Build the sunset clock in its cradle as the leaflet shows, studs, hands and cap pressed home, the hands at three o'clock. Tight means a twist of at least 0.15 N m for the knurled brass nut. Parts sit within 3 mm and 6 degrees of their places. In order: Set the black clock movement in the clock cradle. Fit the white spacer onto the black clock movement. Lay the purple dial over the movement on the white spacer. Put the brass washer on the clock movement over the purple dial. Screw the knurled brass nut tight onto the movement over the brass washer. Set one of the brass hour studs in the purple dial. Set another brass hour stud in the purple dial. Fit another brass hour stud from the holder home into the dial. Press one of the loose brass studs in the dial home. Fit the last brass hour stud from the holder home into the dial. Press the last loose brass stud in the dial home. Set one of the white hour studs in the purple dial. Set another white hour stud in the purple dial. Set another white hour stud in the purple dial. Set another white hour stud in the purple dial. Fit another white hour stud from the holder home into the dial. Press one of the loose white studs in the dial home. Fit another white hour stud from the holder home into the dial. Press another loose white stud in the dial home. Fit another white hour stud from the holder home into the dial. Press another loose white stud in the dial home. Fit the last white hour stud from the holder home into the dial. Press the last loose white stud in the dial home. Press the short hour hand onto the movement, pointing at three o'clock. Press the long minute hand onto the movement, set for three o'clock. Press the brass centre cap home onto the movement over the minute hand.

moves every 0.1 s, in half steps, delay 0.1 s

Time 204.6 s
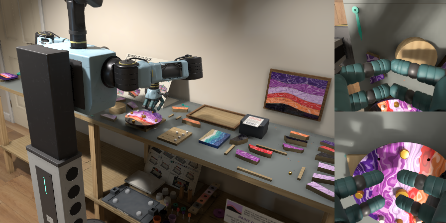C522 R492643594503600502444503418014t519485609i519515610m481514609r481486609e530567527 L417630635500600500558500582000t519507608i519494608m481494608r481507608e342562631

R590508411498500504500
R587518413497500505500
R576542422
R560562437e507516441
R539566459
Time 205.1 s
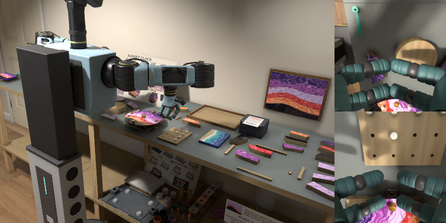C522 R511647576499600500443500418014t519485609i519515609m481515609r481486609e535570505 L418630634500600500558500582000t519507608i519494608m481494608r481507608e342562631

R520560480
R507546492
R500534497
R499520498
hold
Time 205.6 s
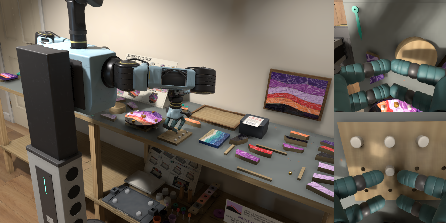C522 R515659572500600500443499418014t519485609i519515609m481515609r481486609e535573505 L418630635500600500558500582000t519507608i519494608m481494608r481507608e342562631

hold
hold
R499498498
hold
hold
R497498500
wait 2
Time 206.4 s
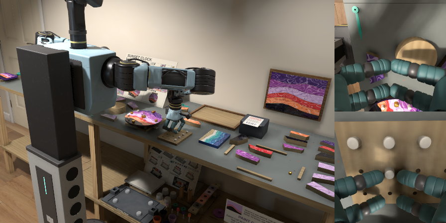C522 R515660572500600500443500418014t519485609i519515609m481515609r481486609e535573505 L418630635500600500558500582000t519507608i519494608m481494608r481507608e342562631

hold
Rt500505500i500495500m500495500r500504500
hold
Rt500505500m500495500r500504500
Rt500505500i500495500m500495500r500504500
Rt500499500i500500501m500495500r500504501
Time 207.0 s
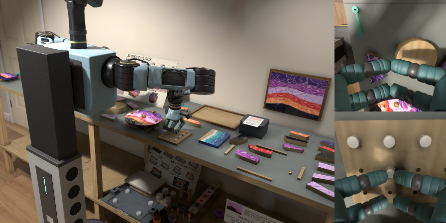C522 R515659572500600500443500418004t519490609i519511609m481510609r481490609e535573506 L418630635500600500558500582000t519507608i519494608m481494608r481507608e342562631

Ri500501500m500495500r500504500
Rt500498500m500496500r500505500
Rt500503499i500498499m500499499r500501499
Rt500505498i500495497m500498497r500503497
Rt500504498r500502497
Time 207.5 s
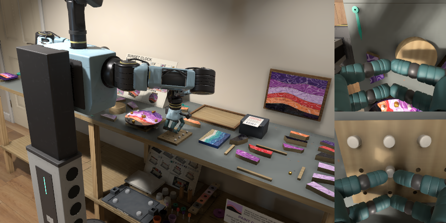C522 R515659572500600500443500418002t519491608i519510608m481506609r481493609e535573506 L418630635500600500558500582000t519507608i519494608m481494608r481507608e342562631

R500498497i500496498
R500492497t500503499i500495498m500497498r500503498
R499484498t500503498
R496470501t500504498i500494497m500496497r500504497
R491456507
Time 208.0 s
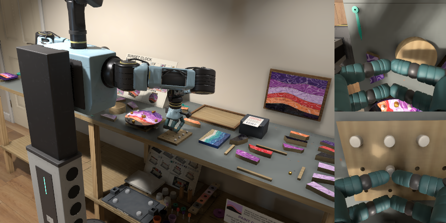C522 R514657572500600500443500418002t519492609i519509609m481506608r481494608e535572505 L418630635500600500558500582000t519507608i519494608m481494608r481507608e342562631

R477446529500502500500i500493495m500495497r500505497
R458444553500504500500
R441456574500510500500e489482586
R431472587500514500500
R425484592500516500500
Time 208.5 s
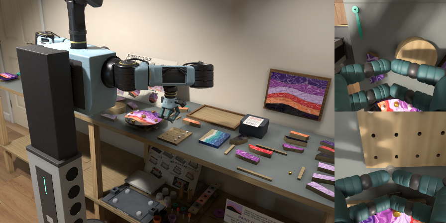C522 R505647585500600500439500421002t519492609i519510609m481506608r481494608e533569517 L418630635500600500558500582000t519507608i519494608m481494608r481507608e342562631

R423492594500516500500
R422494592502514499500
R423494594503514500500
R423494594503514500500
R425496592503514500500
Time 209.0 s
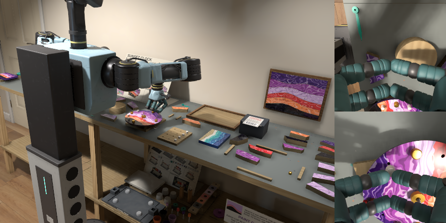C522 R488645606500600499430499428002t519492609i519510609m481506608r481494608e522571541 L417630635500600500558500582000t519507608i519494608m481494608r481507608e342562631

R427498591503516500500
R431500587503516500500
R443506570
R460510549
R480508526
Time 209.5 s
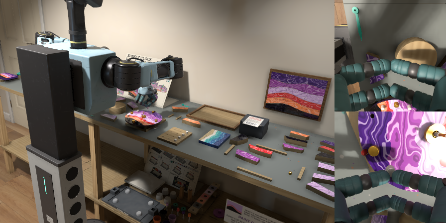C522 R474646624500600499424499435002t519492609i519510609m481506608r481494608e506574556 L417630635500600500558500582000t519507608i519494608m481494608r481507608e342562631

hold
R500500500
hold
hold
hold
hold
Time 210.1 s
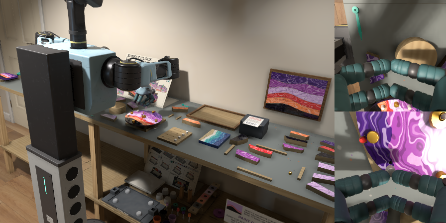C522 R473647626500600500424500435002t519492609i519510609m481506608r481494608e505574557 L417630635500600500558500582000t519507608i519494608m481494608r481507608e342562631

R502500496
hold
R502500496
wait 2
R502502496498500501500
R500506497496500501500
R500510497
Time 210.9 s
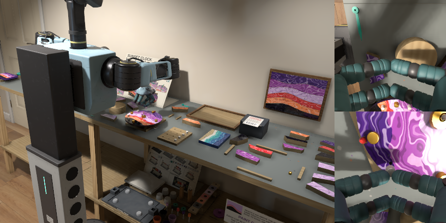C522 R473647625500600499424499435002t519492609i519510609m481506608r481494608e504575557 L417630635500600500558500582000t519507608i519494608m481494608r481507608e342562631

R500512497496500501500
R500512497
R500510497
R500508497
hold
